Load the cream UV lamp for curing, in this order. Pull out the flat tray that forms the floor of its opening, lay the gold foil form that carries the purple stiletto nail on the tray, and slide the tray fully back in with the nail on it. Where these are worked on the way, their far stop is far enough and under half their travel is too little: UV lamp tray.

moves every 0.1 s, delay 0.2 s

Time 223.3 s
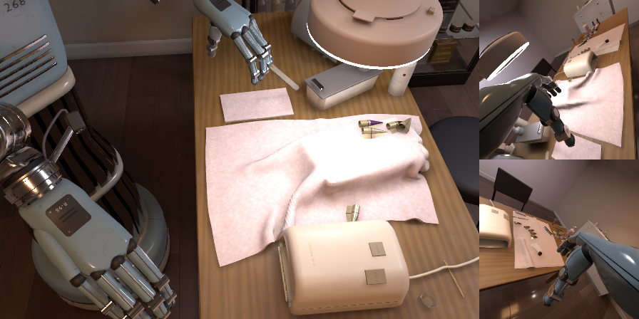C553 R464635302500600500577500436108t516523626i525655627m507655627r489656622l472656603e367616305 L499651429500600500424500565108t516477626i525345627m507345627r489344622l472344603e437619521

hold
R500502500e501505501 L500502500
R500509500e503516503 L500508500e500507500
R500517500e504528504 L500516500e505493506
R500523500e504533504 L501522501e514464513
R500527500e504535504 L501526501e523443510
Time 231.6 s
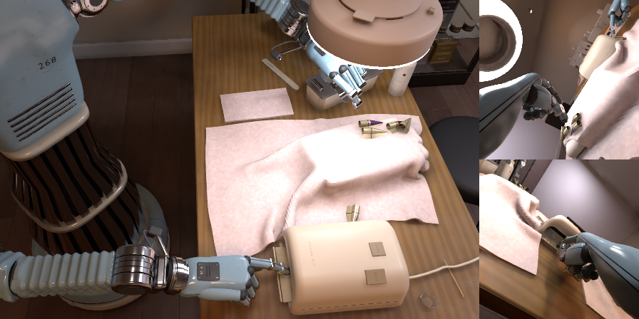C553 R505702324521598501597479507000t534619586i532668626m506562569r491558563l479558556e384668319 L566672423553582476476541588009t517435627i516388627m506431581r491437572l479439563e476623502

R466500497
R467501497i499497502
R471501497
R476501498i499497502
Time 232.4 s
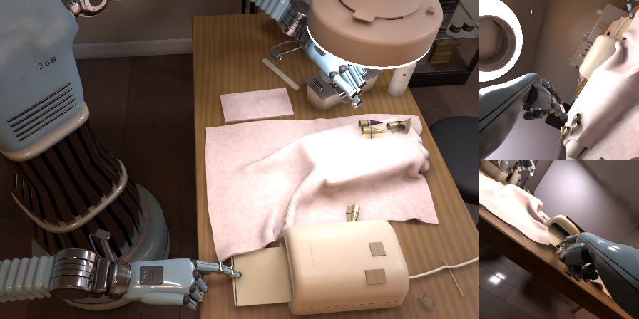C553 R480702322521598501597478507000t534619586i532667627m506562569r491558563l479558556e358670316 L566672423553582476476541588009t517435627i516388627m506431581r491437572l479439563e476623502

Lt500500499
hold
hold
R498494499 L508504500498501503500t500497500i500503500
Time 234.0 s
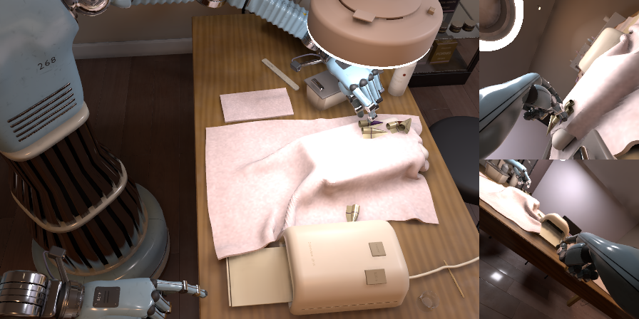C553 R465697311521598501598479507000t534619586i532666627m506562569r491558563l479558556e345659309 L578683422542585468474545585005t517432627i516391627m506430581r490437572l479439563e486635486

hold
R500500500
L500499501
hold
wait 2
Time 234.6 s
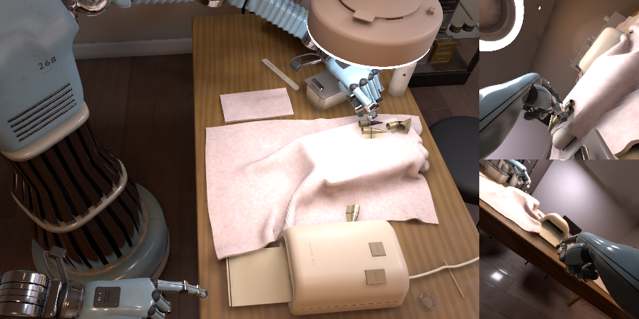C553 R465697311521598501598479507000t534619586i532666627m506562569r491558563l479558556e345659309 L578683422542585468474545585005t517432627i516391627m506430581r490437572l479439563e485635487

L499506499
L498512499
L499512499
L499508499
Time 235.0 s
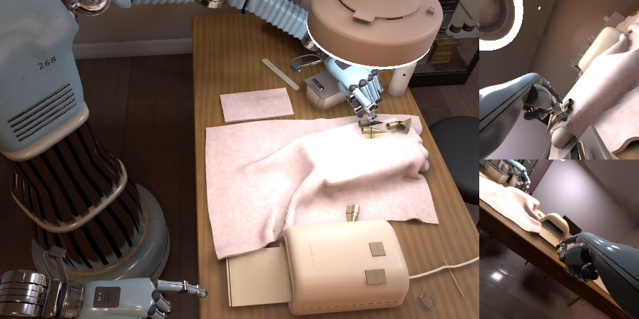C553 R465697311521598501598479507000t534619586i532666627m506562569r491558563l479558556e345659309 L578685422542585468474545585005t517432627i516391627m506430581r490437572l479439563e485635486

L499505500
L500504500t499499499m500501500
L500503500
Lt498499500
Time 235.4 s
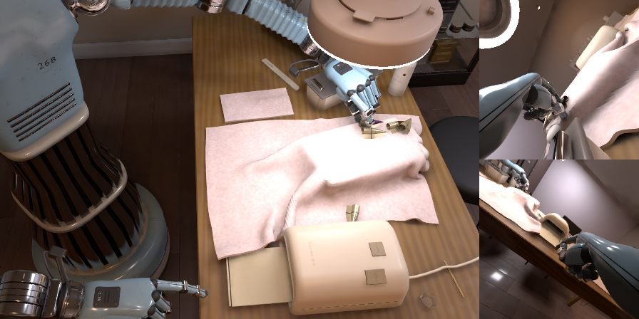C553 R465697311521598501598479507000t534619586i532666627m506562569r491558563l479558556e345659309 L577688422542585468474545585005t517432626i516391627m506430581r490437572l479439563e485638485

L500502500
hold
hold
hold
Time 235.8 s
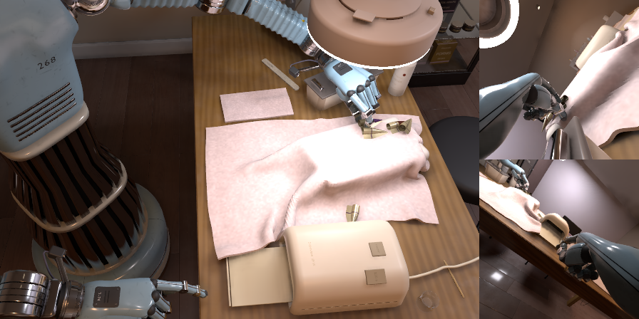C553 R465697311521598501598479507000t534619586i532666627m506562569r491558563l479558556e345659309 L577688422542585468474545585003t516431627i516391627m506431581r490437572l479439563e485638485

hold
hold
Lt499501499
hold
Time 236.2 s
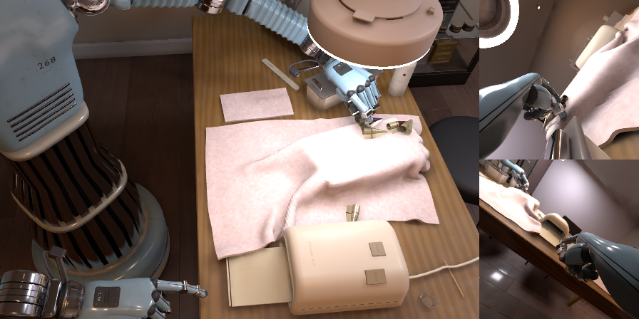C553 R465697311521598501598479507000t534619586i532666627m506562569r491558563l479558556e345659309 L577688422542585468474545585003t516431627i516391627m506431581r490437572l479439563e485638485

hold
Lm501501500
hold
hold
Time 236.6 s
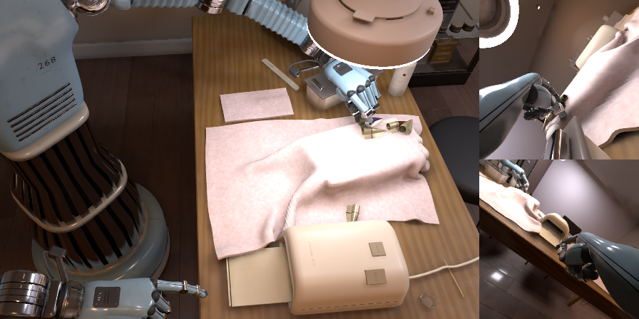C553 R465697311521598501598479507000t534619586i532666627m506562569r491558563l479558556e345659309 L577688422542585468474545585004t516431626i516391627m507430581r490437572l479439563e485638485

hold
hold
hold
L500502499t499500502i500505500
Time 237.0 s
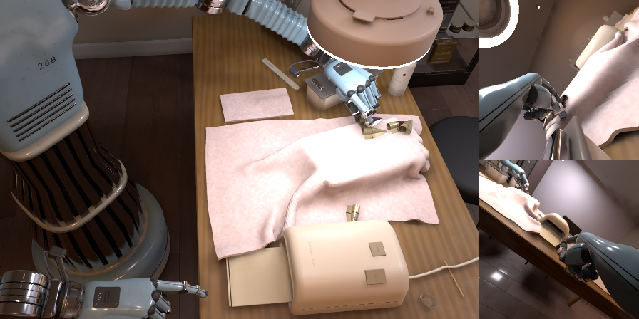C553 R465697311521598501598479507000t534619586i532666627m506562569r491558563l479558556e345659309 L577688422542585468474545585004t516431626i516391627m507430581r490437572l479439563e485638485

Lt500497500
L500502499t500495500i500505500
Li500505500
hold
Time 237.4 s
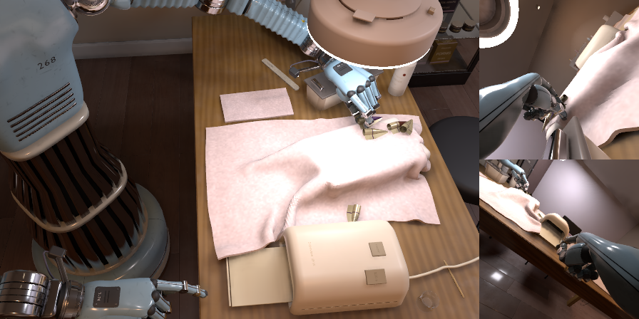C553 R465697311521598501598479507000t534619586i532666627m506562569r491558563l479558556e345659309 L578689422542585468474545585000t517429627i516394627m507431581r490437572l479439563e486638485

Lt499500501i500501500
Lt499499501i501505499m500500498r500500498l501500498
Lt499495499i502510497m500501496r500500496l501500496
Lt499490495i503517496m500501496
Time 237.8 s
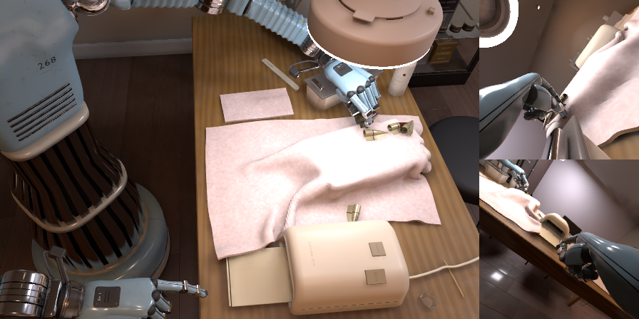C553 R465697311521598501598479507000t534619586i532666627m506562569r491558563l479558556e345659309 L578689422542585468474545585000t518425627i517397627m507433583r490437571l479439562e486639485

Lm501501496r500500496l501500496
Lm501501496r500500496l501500497
Lm501501496r500500496l501500497
Lt498492497m501501495r500500496l500500497
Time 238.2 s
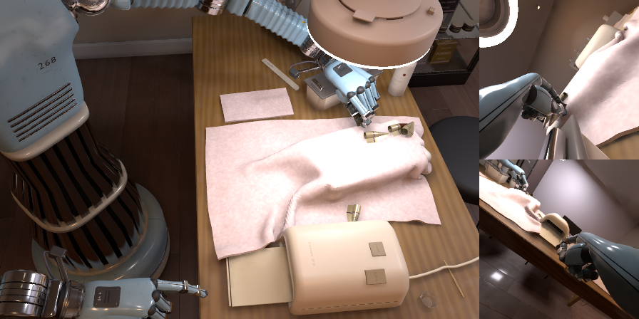C553 R465697311521598501598479507000t534619586i532666627m506562569r491558563l479558556e345659309 L578689422542585468474545585000t519422625i518404626m506436581r491438567l479439558e486639484

L500499500r499500496l500500497
L500497501i501510497r499500496l500500497
L499493502
L499489502r500499498l500499497
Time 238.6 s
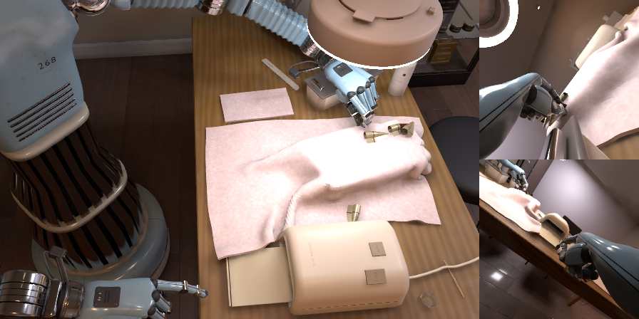C553 R465697311521598501598479507000t534619586i532666627m506562569r491558563l479558556e345659309 L578689422542585468474545585000t519422626i518404626m507437581r491438562l479438554e486639484

L499484502
L497478501r500498498
L496480500
L498490500
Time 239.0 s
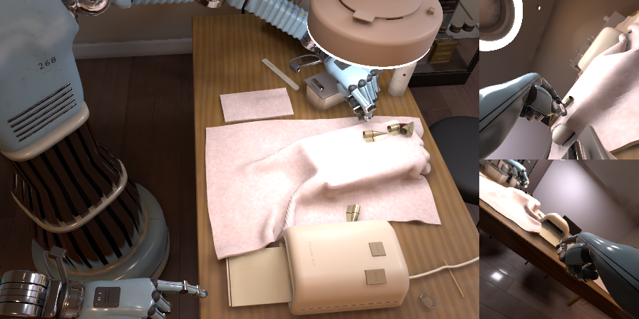C553 R465697311521598501598479507000t534619586i532666627m506562569r491558563l479558556e345659309 L577683423542585468474545585000t519422626i518404626m507437581r491438559l478437551e485635487

Lr499498499
L500500500
hold
L493494496
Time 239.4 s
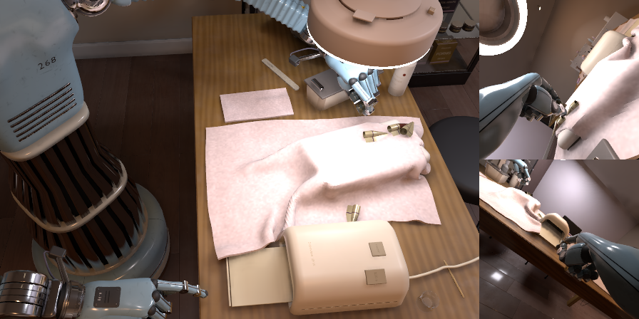C553 R466697311521598501598479507000t534619586i532666627m506562569r491558563l479558556e345659309 L577679423542585468474545585000t519422626i518404626m507437581r490435558l478437551e484631490

L479484489
L468478482
L463481475
L464488470
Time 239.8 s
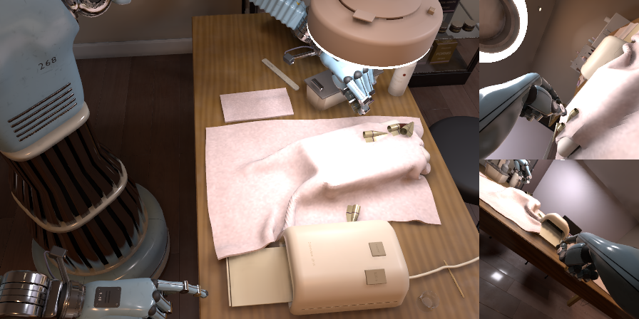C553 R466697311521598501598479507000t534619586i532666627m506562569r491558563l479558556e345659309 L571675419542585468473545585000t519422626i518404626m507437581r490435557l478437551e482628494

L464493466
L464496464501501500500
L466498463502502500500
L467500462503504500500
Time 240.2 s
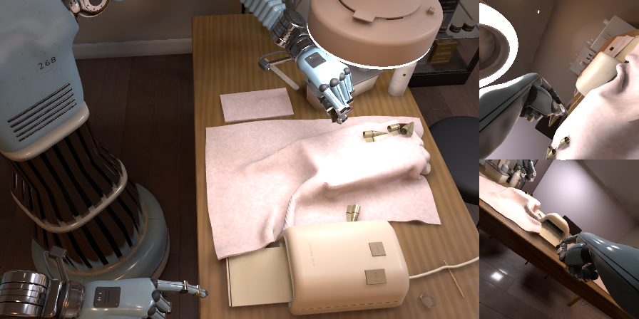C553 R465697311521598501598479507000t534619586i532666627m506562569r491558563l479558556e345659309 L553670404542585469473544586000t519422626i518404626m507437581r490435557l478437551e477624501

L467501462503504500500
L468502462503504500500
L468502461503504500500
L468502460503504500500
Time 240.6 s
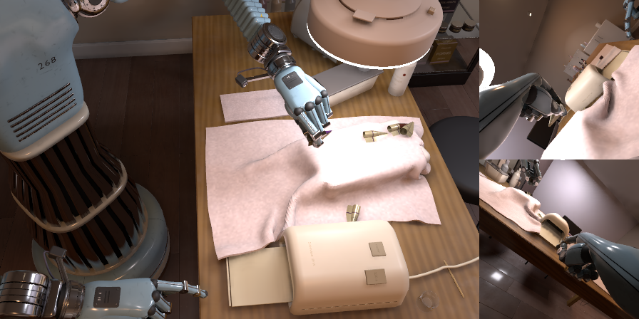C553 R465697311521598501598479507000t534619586i532666627m506562569r491558563l479558556e345659309 L540670389541587471477540589000t519422626i518404626m507437581r490435557l478437551e478625499

L468503461504504500500e516504478
L469504461503504500500e516507475
L471505460502503500500
L473506459502502500500
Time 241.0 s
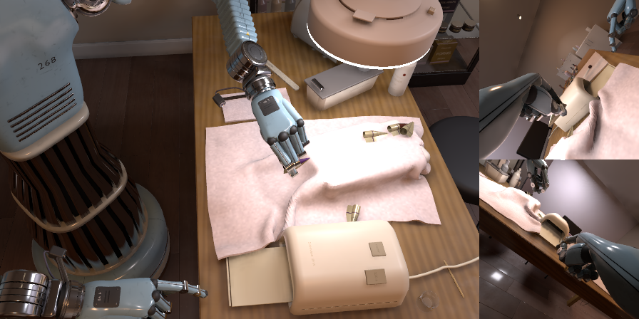C553 R465697311521598501598479507000t534619586i532666627m506562569r491558563l479558556e345659309 L525672369540588474482535592000t519422626i518404626m507437581r490435557l478437551e486629488

L475507458
L476508457
L477510456
L479511457
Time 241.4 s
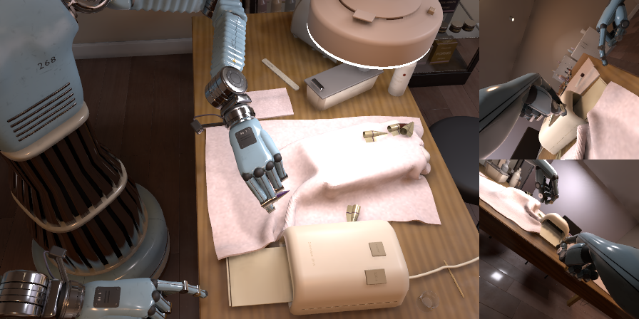C553 R465697311521598501598479507000t534619586i532666627m506562569r491558563l479558556e345659309 L513676350539589476484533593000t519422626i518404626m507437581r490435557l478437551e491641472

L482512460
L486515465
L491519471
L498523478499500500500
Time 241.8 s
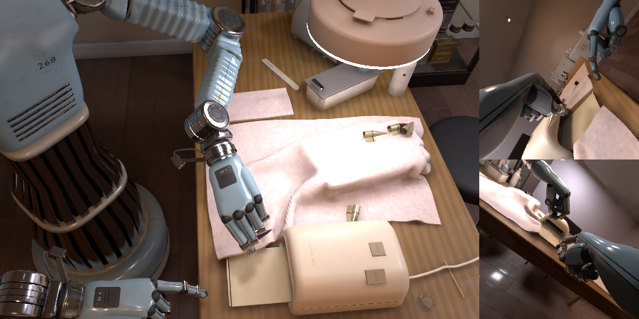C553 R465697311521598501598479507000t534619586i532666627m506562569r491558563l479558556e345659309 L505682332539589476484533593000t519422626i518404626m507437581r490435557l478437551e490653454

L503527484e492514485
L505527490e492512490
L504520496
L502514501
